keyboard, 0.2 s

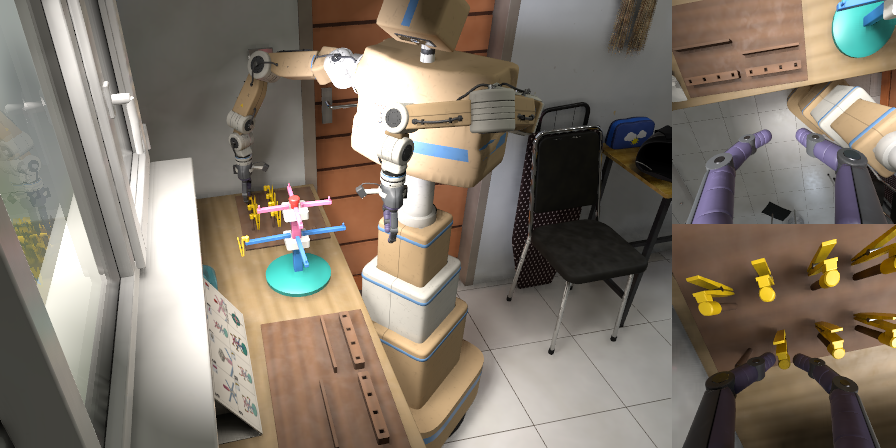R -332 1105 1787, 0 100 0, -2 0 -100, 19, tips 0 -18 146, 0 18 147. L 129 828 1167, -1 100 0, -11 0 99, 27, tips 0 22 146, 0 -22 147. Base. Camera 1177, 0 57 82, 100 1 0

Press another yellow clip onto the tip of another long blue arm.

R> x9 thumb 0 3 0 index 0 -3 0
